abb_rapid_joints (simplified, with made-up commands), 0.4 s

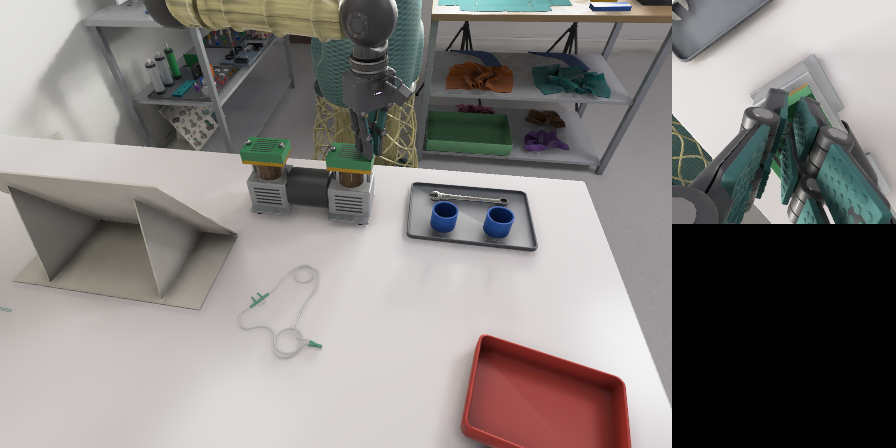R joints 108 19 85 89 107 91 -148, 756 76 177, 1 0 -100, 60 -80 0, 8. Torso joints 433. Base. Camera 1398 124 603, -69 -14 -71, -14 99 -5
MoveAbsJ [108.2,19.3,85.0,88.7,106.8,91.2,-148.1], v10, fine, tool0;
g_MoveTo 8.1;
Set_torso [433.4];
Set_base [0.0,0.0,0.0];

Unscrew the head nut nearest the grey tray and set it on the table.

MoveAbsJ [107.1,19.5,86.3,88.7,105.7,92.1,-166.4], v20, fine, tool0;
g_MoveTo 0.2;
Set_base [0.2,0.0,0.0];
